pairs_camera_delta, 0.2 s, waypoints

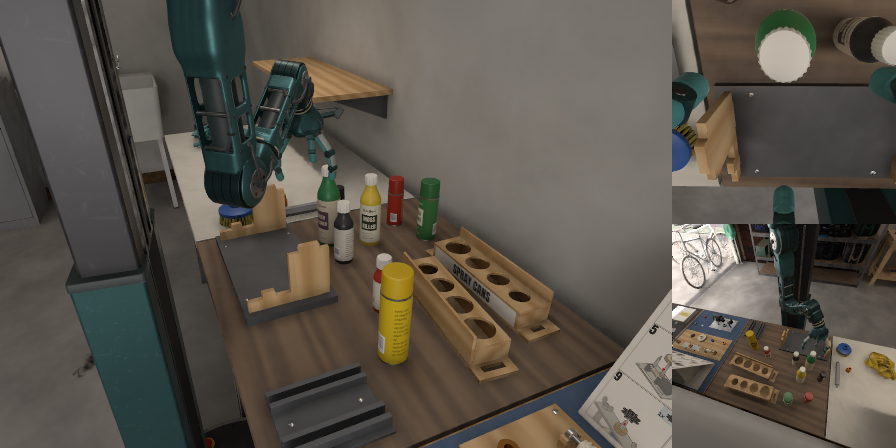R -67 -135 1096, 8 86 51, -12 52 -85, 121, tips 0 -64 152, 61 35 153, -61 35 153. Base. Camera 619, -1 -88 -47

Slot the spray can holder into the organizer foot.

position x=+63 y=+6 z=-19 rotation rx=+1.3 ry=+10.1 rz=+3.4 grip=+20 thumb thumb_x=+0 thumb_y=-11 thumb_z=+0 index index_x=+8 index_y=+5 index_z=-1 middle middle_x=-8 middle_y=+5 middle_z=-1 | base forward=+0 left=+0 turn_left=+0.0
